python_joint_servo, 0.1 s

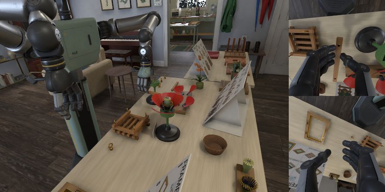R joints 139 48 -135 99 -80 29 4, 524 -369 321, 1 0 -100, -59 81 0, 30, tips 0 -25 145, 23 23 147, 0 23 147, -23 23 147. L joints 100 41 -107 117 -71 4 78, 459 144 153, 0 -12 -99, -3 99 -12, 10, tips 0 17 145, 23 -11 146, 0 -11 146, -23 -12 146. Torso joints 745. Base. Camera 1006 -595 607, -53 70 -48, 82 57 -7
right.servo_j([2.418, 0.841, -2.358, 1.720, -1.392, 0.499, 0.076])
right.gripper.move(0.030)
right.move_thumb(0.000, -0.025, 0.145)
right.move_index(0.023, 0.023, 0.147)
right.move_middle(0.000, 0.023, 0.147)
right.move_ring(-0.023, 0.023, 0.147)
left.servo_j([1.752, 0.709, -1.865, 2.048, -1.232, 0.067, 1.359])
left.gripper.move(0.010)
left.move_thumb(0.000, 0.017, 0.145)
left.move_index(0.023, -0.011, 0.146)
left.move_middle(0.000, -0.011, 0.146)
left.move_ring(-0.023, -0.012, 0.146)
torso.move(0.745)
base.move(0.000, 0.000, 0.000)

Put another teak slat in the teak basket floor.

right.servo_j([2.419, 0.841, -2.358, 1.721, -1.392, 0.499, 0.077])
right.move_ring(-0.023, 0.023, 0.146)
left.servo_j([1.752, 0.710, -1.865, 2.048, -1.232, 0.067, 1.359])
left.gripper.move(0.000)
left.move_thumb(0.000, 0.003, 0.139)
left.move_index(0.023, -0.004, 0.144)
left.move_middle(0.000, -0.003, 0.143)
left.move_ring(-0.023, -0.005, 0.143)
base.move(-0.001, -0.051, 0.086)
